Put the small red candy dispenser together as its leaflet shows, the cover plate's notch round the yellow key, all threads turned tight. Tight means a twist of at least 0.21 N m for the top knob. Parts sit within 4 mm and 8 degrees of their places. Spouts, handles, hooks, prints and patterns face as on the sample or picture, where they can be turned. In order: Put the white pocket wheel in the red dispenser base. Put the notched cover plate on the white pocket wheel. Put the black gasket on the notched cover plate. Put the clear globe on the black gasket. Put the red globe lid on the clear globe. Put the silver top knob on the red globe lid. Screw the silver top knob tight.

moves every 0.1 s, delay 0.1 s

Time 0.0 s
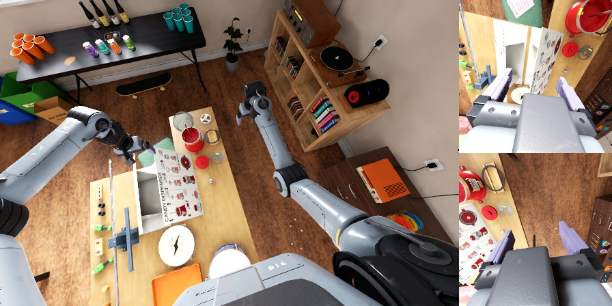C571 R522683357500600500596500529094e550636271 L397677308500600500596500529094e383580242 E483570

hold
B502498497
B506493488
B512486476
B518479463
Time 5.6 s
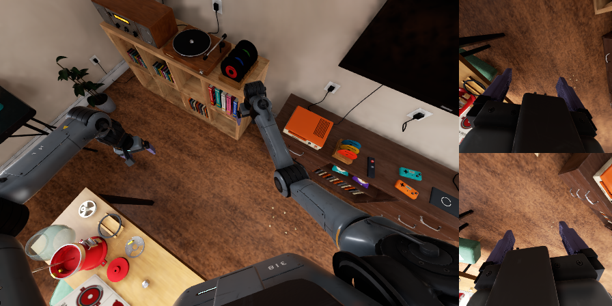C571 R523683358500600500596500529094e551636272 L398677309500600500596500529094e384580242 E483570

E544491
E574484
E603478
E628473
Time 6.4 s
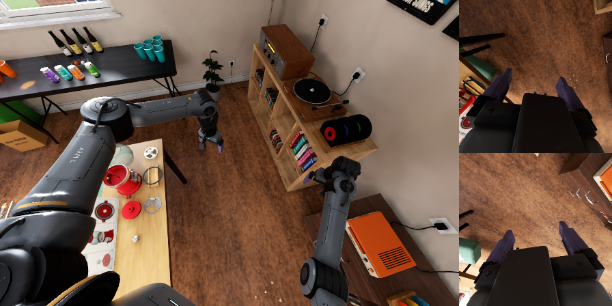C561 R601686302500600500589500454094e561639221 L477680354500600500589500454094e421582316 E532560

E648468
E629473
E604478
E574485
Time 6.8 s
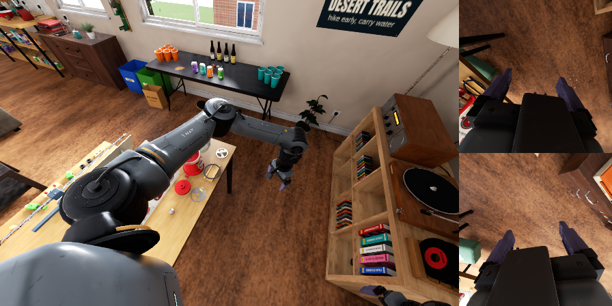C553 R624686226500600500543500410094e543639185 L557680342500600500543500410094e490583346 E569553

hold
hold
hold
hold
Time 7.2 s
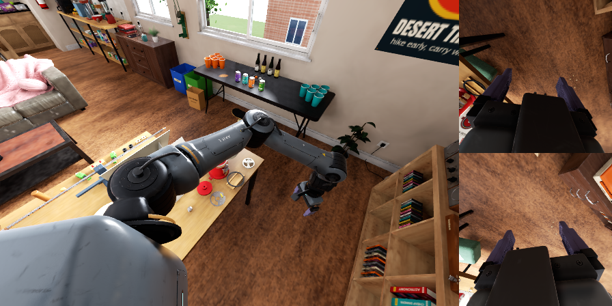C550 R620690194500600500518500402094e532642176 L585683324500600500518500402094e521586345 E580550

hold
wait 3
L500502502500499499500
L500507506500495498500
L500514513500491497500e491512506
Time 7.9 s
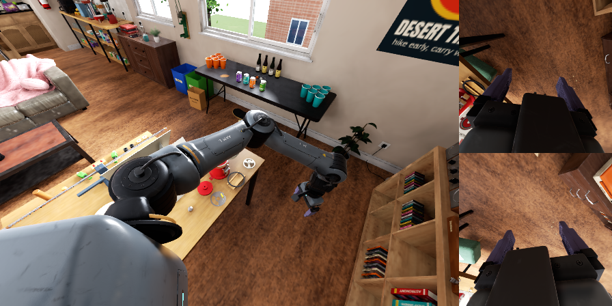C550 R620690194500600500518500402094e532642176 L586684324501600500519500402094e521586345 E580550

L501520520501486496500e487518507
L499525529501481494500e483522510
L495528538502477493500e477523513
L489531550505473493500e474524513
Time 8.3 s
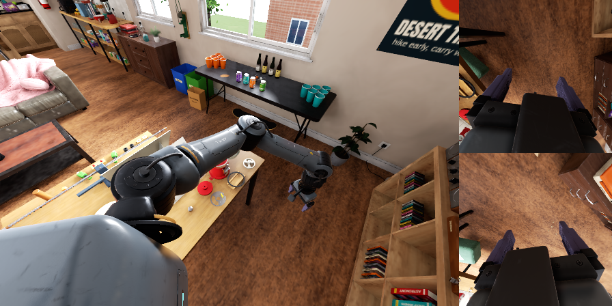C550 R620689194500600500518500402094e532642176 L585693334508600502542499409094e516594348 E580550

L483532561507471493500e468523514
L474530570508468492500e465523515
L465527578511467493500e463520514
L456522584513467494500e462516513
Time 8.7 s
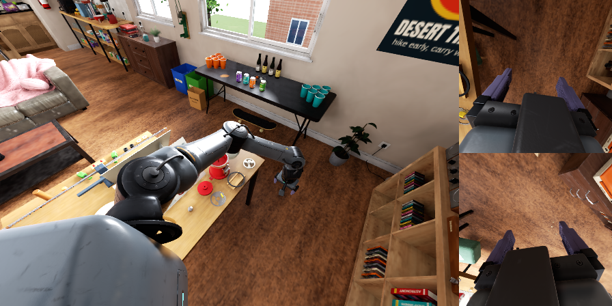C550 R620690194500600500518500402094e532642176 L576707362514597518578501438094e503604354 E580550

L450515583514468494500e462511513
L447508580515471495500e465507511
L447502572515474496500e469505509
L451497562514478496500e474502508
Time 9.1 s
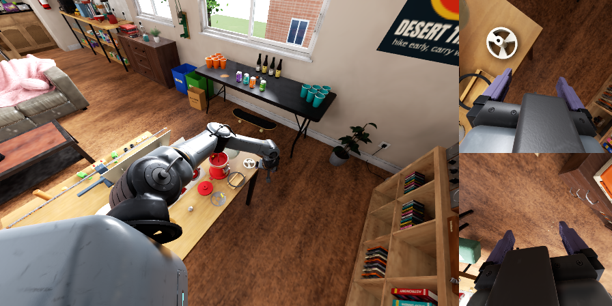C550 R620690194500600500518500402094e532642176 L554713398506590544598503480094e488609359 E580550

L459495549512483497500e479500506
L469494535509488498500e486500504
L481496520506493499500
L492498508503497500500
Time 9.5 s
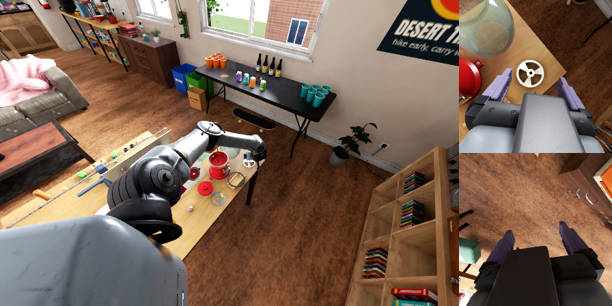C550 R620690194500600500518500402094e532642176 L537711417498582558600500504094e478610362 E580550

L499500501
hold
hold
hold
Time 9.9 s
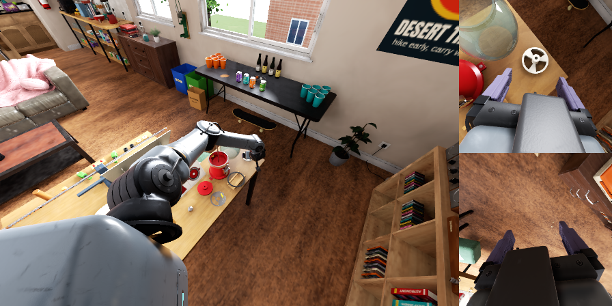C550 R620690194500600500518500402094e532642176 L536710418497581559600500506094e478610362 E580550

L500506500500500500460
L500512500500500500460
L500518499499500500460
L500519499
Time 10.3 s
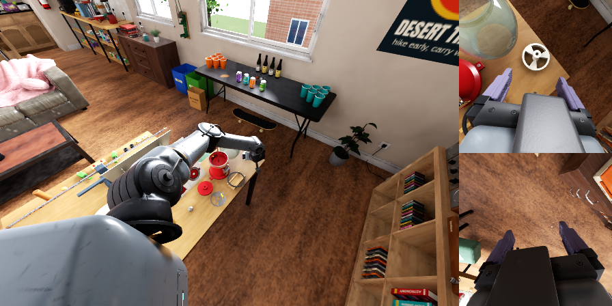C550 R620690194500600500518500402094e532642176 L537714418497581559600500506086e479611361 E580550

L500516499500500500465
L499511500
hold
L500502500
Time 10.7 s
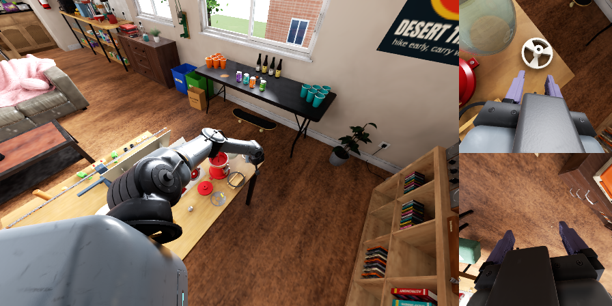C550 R620690194500600500518500402094e532642176 L536720418496581558600500506044e481615358 E580550

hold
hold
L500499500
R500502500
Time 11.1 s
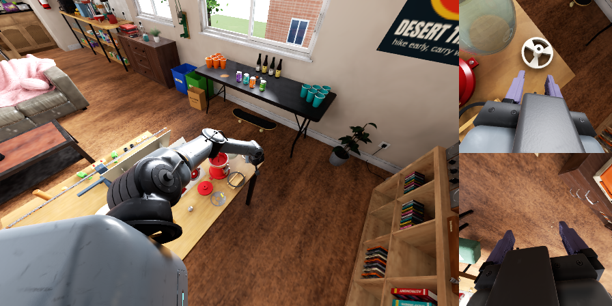C550 R620690194500600500518500402094e532642176 L536720418496581558600500506044e482616358 E580550

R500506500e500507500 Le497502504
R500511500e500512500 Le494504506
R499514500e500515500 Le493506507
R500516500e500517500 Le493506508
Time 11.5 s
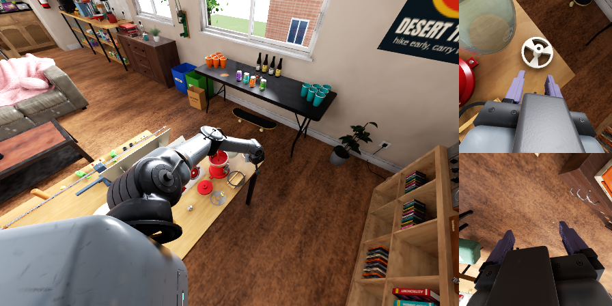C550 R620689192500600500518500402094e531641175 L536716417497581558600500506044e480612358 E580550

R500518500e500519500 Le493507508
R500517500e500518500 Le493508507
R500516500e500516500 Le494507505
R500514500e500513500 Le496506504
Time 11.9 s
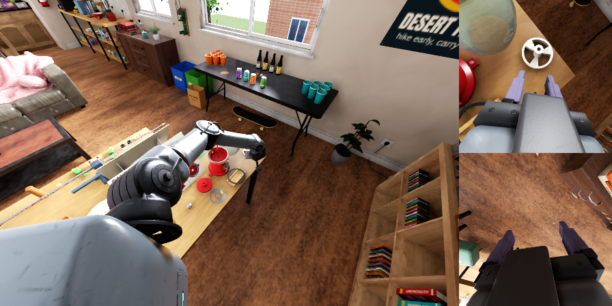C550 R616689191500600500517500401094e527641173 L534709416497581558600500505044e474608360 E580550

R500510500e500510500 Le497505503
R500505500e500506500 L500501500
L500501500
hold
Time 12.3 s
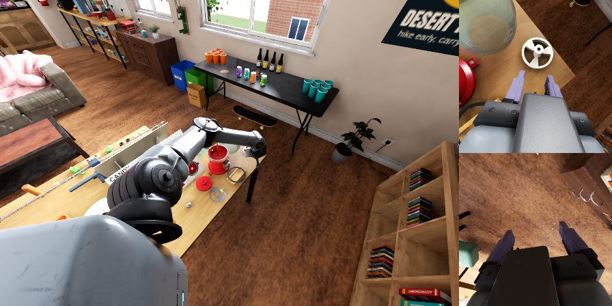C550 R617691189500600500516500401094e529645173 L537707415497581559600500504044e475609361 E580550

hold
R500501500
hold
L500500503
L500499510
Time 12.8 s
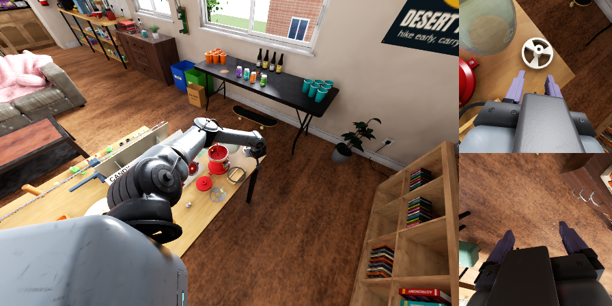C550 R617692189500600500516500401094e529645173 L537708415497581558600500504044e475609361 E580550

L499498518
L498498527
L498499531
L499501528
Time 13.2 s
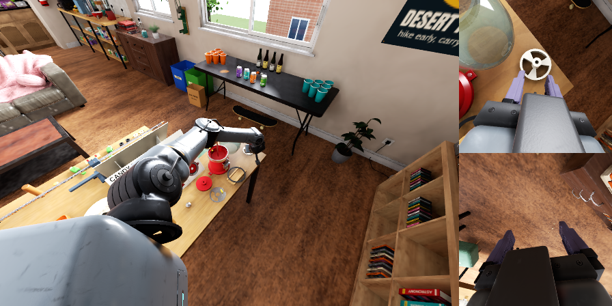C550 R617692189500600500516500401094e529645173 L536707425497581558600500505044e477609361 E580550

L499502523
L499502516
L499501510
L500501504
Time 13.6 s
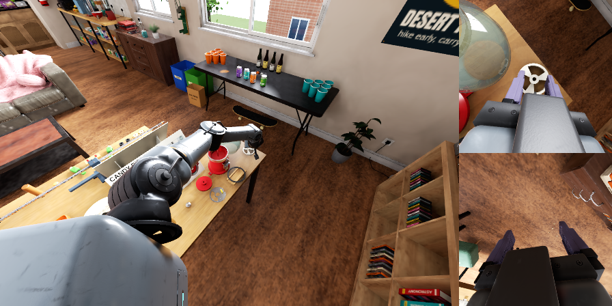C550 R617692189500600500516500401094e528645173 L536708434497581558600500504044e482611359 E580550

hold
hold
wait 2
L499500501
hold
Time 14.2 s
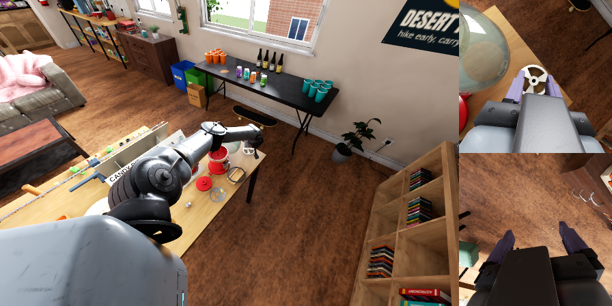C550 R617692189500600500516500401094e529645173 L536708434497581558600500504044e483612358 E580550

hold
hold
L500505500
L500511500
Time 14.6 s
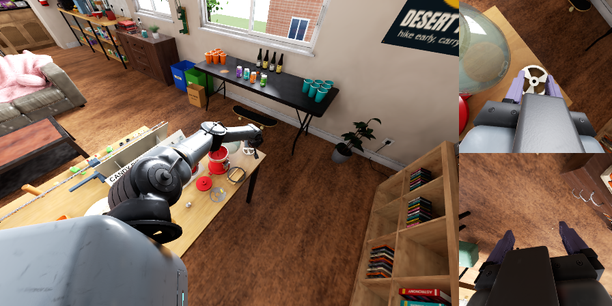C550 R617692189500600500516500401094e529645173 L536708434497581559600500504044e483611358 E580550

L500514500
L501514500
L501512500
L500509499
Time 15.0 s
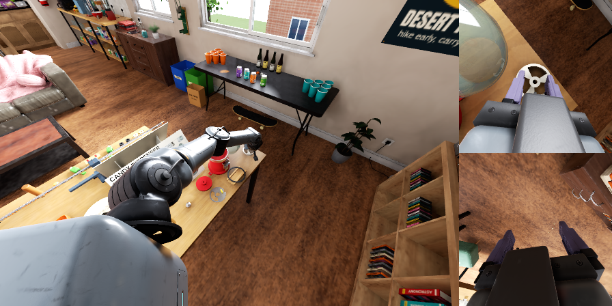C550 R617692189500600500516500401094e529645173 L536714435497581558600500504044e486615355 E580550

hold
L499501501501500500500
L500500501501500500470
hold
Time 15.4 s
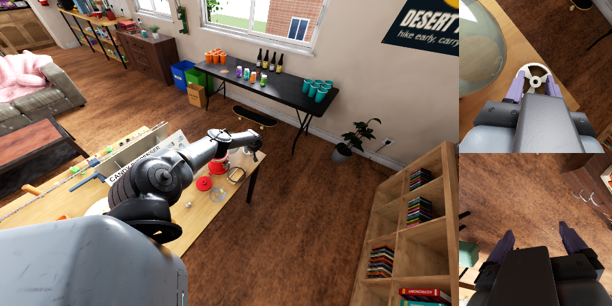C550 R617692189500600500516500401094e529645173 L536715435497581559600500505044e488617354 E580550

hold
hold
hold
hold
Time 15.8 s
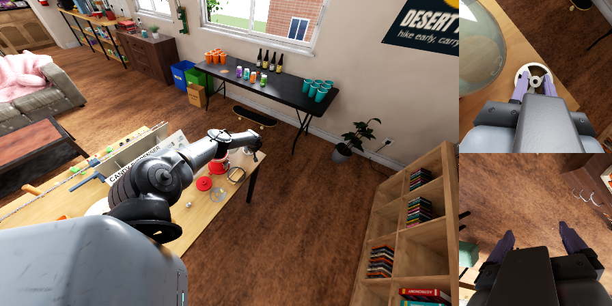C550 R617692189500600500516500401094e529645173 L536716434497581559600500504023e488617354 E580550

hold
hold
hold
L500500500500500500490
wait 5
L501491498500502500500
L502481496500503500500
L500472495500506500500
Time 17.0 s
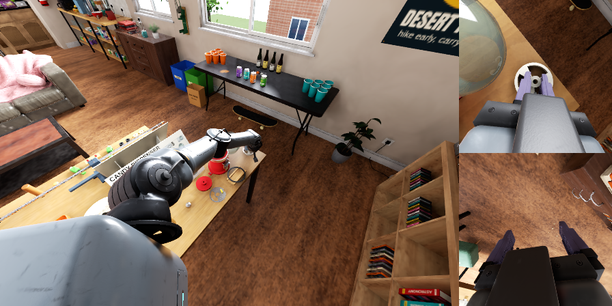C550 R617692189500600500516500401094e528645173 L536714434498581559600500503021e486616355 E580550

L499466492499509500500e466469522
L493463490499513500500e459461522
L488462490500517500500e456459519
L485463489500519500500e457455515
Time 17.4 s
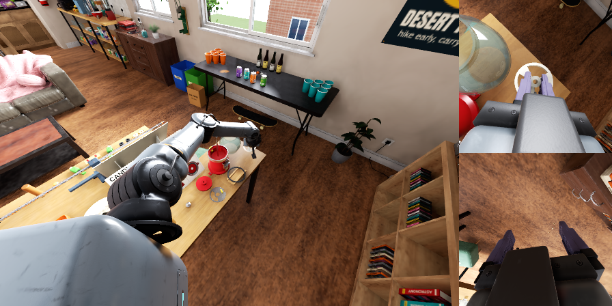C550 R617692189500600500516500401094e529644173 L535700431506581559599500490021e471603365 E580550

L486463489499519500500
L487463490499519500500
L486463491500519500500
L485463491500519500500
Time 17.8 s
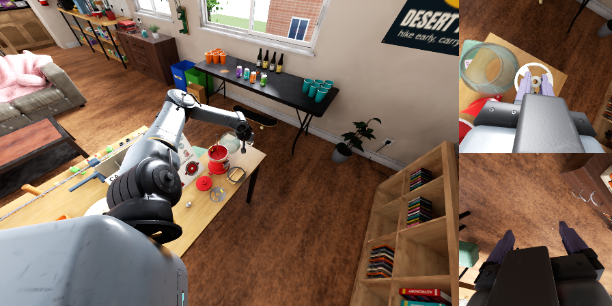C550 R617691189500600500516500401094e529644173 L529683426522581555593500462021e454583369 E580550

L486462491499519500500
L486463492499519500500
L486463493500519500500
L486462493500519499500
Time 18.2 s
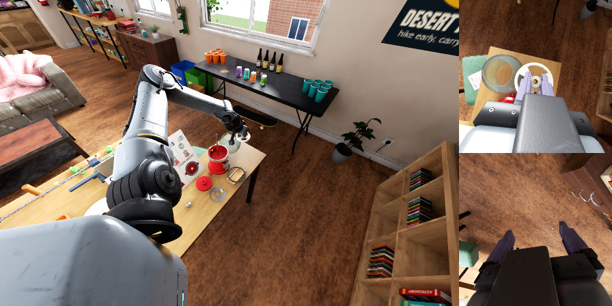C550 R617691189500600500516500401094e529645173 L522667422536581546578500438021e442564367 E580550

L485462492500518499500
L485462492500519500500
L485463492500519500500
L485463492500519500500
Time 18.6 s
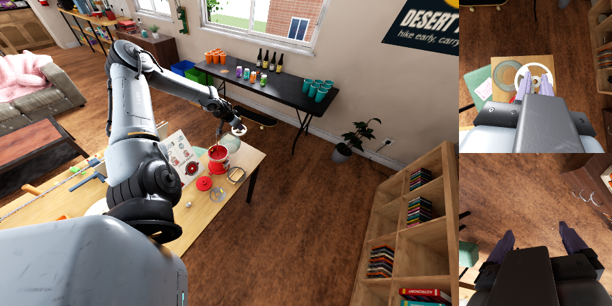C550 R617691189500600500516500401094e529645173 L516650418548581534557500418021e433547361 E580550

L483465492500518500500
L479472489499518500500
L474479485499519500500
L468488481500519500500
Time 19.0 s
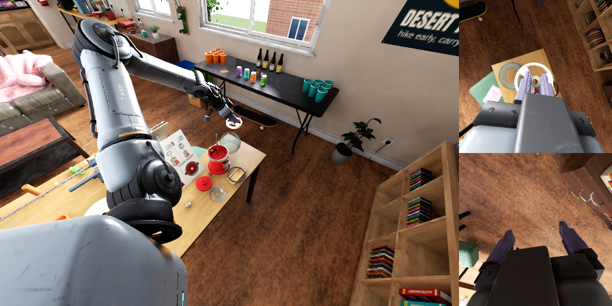C550 R617691189500600500516500401094e529645173 L508636414556581519532500405021e426537353 E580550

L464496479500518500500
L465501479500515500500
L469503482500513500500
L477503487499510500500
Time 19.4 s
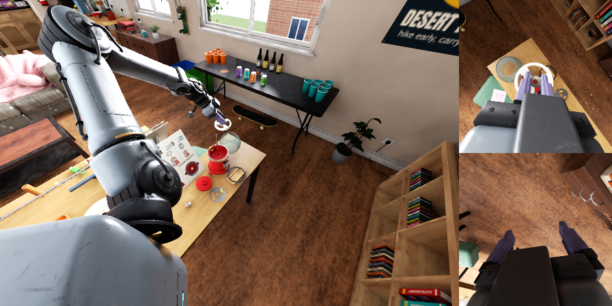C550 R617691189500600500516500401094e529645173 L493633405559581504506501400021e420531346 E580550

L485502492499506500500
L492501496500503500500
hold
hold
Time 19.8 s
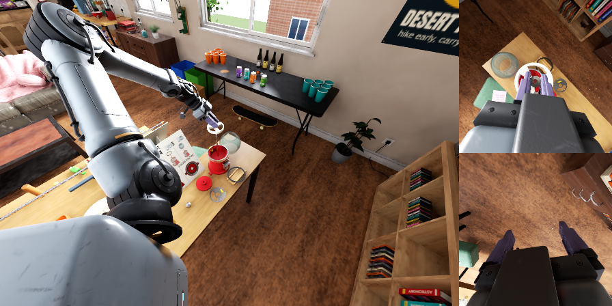C550 R617691189500600500516500401094e529645173 L485634401559581497495500400021e418530344 E580550

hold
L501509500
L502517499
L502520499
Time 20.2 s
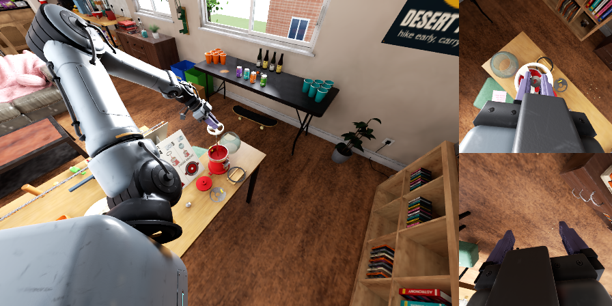C550 R617691189500600500516500401094e529645173 L485636401559581497495500400021e418531344 E580550

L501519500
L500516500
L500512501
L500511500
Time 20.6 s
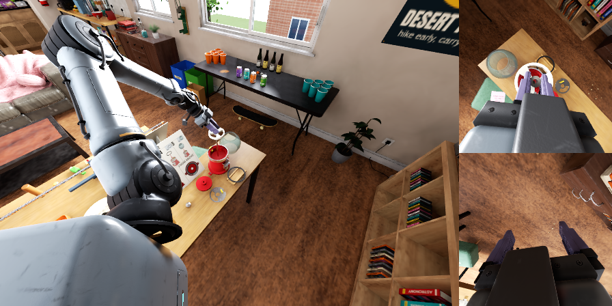C550 R617691189500600500516500401094e529645173 L486644401559581497495500400021e419535348 E580550

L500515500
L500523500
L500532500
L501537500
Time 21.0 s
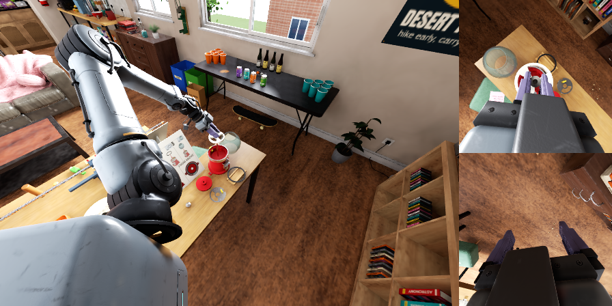C550 R617691189500600500516500401094e529645173 L486652401559581497495500400021e420539351 E580550

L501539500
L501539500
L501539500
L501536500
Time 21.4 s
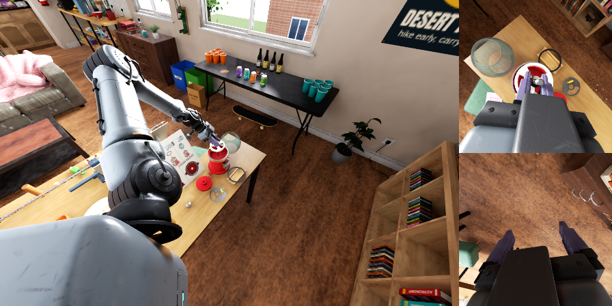C550 R617691189500600500516500401094e529645173 L486669401559581497495500400021e423550358 E580550

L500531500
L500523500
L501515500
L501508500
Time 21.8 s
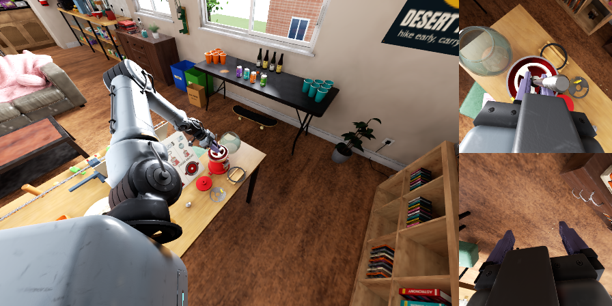C550 R617691189500600500516500401094e529645173 L486682401559581497495500400021e428560362 E580550

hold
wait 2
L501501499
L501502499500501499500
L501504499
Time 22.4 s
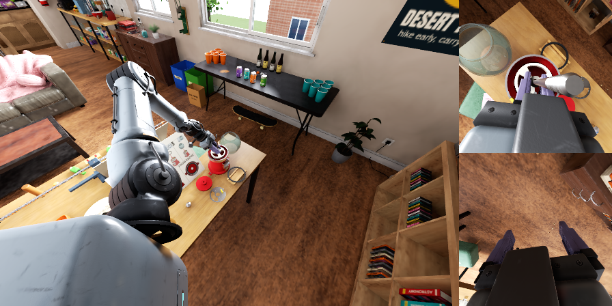C550 R617691189500600500516500401094e529645173 L486683401559581498496500400021e429562363 E580550

L500505500
L500506500
L500505500
L500505500
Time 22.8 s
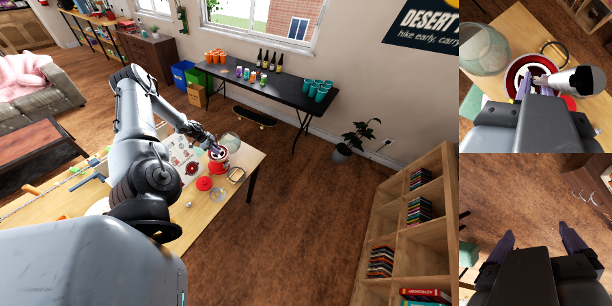C550 R617691189500600500516500401094e529645173 L486685401560580497495500400021e430563364 E580550

L500505501
L500505500
L500504500
L500505500
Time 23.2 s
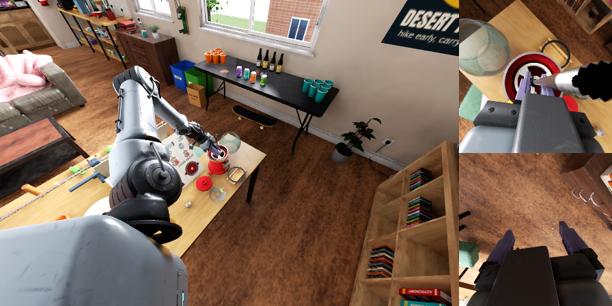C550 R617691189500600500516500401094e529645173 L486687401560580497495500400021e431565364 E580550

L500505500
L500505500
L500505501
L500503500500500499513
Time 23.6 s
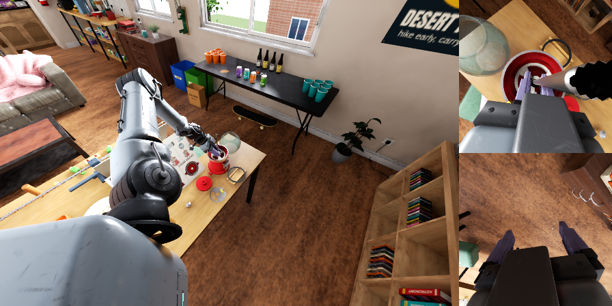C550 R617691189500600500516500401094e529645173 L486689401560580497495500400021e432567365 E580550

L500501500
hold
hold
hold
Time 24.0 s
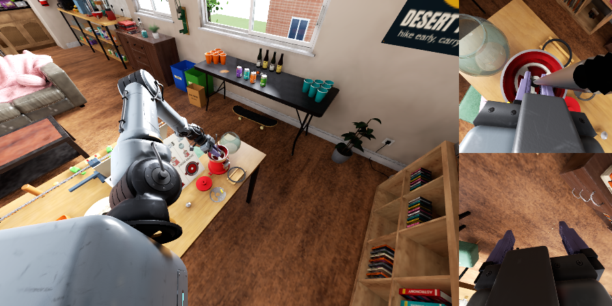C550 R617691189500600500516500401094e529645173 L486690401560580497495500400021e432568365 E580550

hold
hold
hold
L494493500
L488485500500500500494
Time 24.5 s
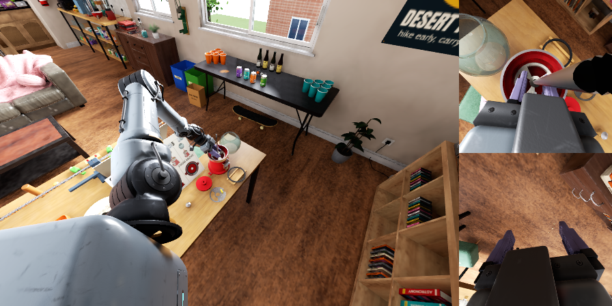C550 R617691189500600500516500401094e529645173 L486690401560580497494500400034e432568365 E580550

L483476501
L482469501500501500500
L484461500500504501500
L488455499500506501500
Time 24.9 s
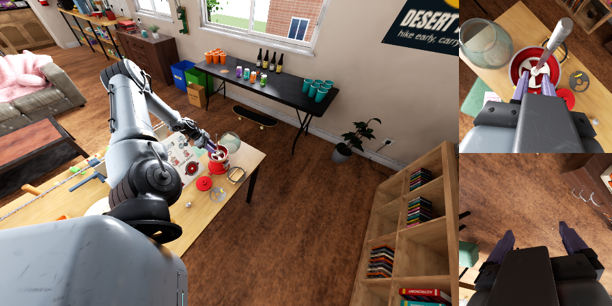C550 R617691189500600500516500401094e529645173 L478678402560580497494501400028e427559362 E580550

L492451499500508501500
L494450498500509501500
L495454493499510501500
L498464485499512501500
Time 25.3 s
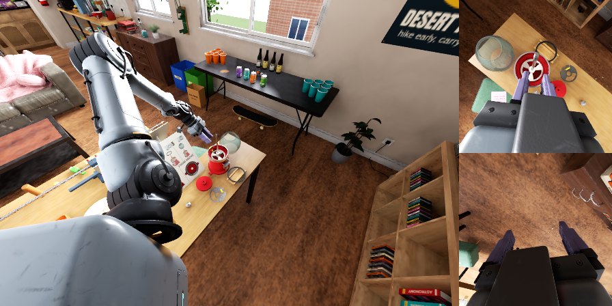C550 R617691189500600500516500401094e529645173 L475657401557581490481501402028e423544355 E580550

L504492475500513501500
L510519467500512500500e514499507
L513535464500510500500e515510513
L513539466500509501500
